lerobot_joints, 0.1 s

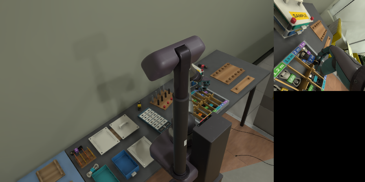R joints 45 66 -15 74 -51 24 77, 354 -563 123, -23 -4 -97, 7 -100 2, 22, tips 15 29 124, 24 67 125, 6 66 125, -10 42 56, -22 42 51. Torso joints 826. Base. Camera -399 533 1298, 63 -41 -66, -63 -77 -12
{"j1.pos": 45.3, "j2.pos": 65.9, "j3.pos": -14.9, "j4.pos": 74.3, "j5.pos": -50.8, "j6.pos": 23.6, "j7.pos": 77.5, "grip.pos": 23, "thumb_x.pos": 15.4, "thumb_y.pos": 29.4, "thumb_z.pos": 123.9, "index_x.pos": 23.8, "index_y.pos": 66.6, "index_z.pos": 125.2, "middle_x.pos": 6.0, "middle_y.pos": 66.0, "middle_z.pos": 124.7, "ring_x.pos": -10.4, "ring_y.pos": 42.3, "ring_z.pos": 56.2, "little_x.pos": -21.9, "little_y.pos": 41.6, "little_z.pos": 50.6, "t1.pos": 826.5, "forward.pos": 0.0, "left.pos": 0.0, "turn_left.pos": 0.0}

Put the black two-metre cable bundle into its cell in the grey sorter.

{"j1.pos": 45.3, "j2.pos": 65.8, "j3.pos": -14.8, "j4.pos": 74.4, "j5.pos": -50.8, "j6.pos": 23.6, "j7.pos": 77.4, "grip.pos": 7, "thumb_x.pos": 18.7, "thumb_y.pos": 54.5, "thumb_z.pos": 114.9, "index_x.pos": 21.5, "index_y.pos": 52.8, "index_z.pos": 121.1, "middle_x.pos": 6.0, "middle_y.pos": 53.3, "middle_z.pos": 119.9, "ring_x.pos": -10.6, "ring_y.pos": 42.6, "ring_z.pos": 56.0, "little_x.pos": -21.5, "little_y.pos": 41.6, "little_z.pos": 50.5, "t1.pos": 826.5, "forward.pos": 1.1, "left.pos": 30.8, "turn_left.pos": 0.0}
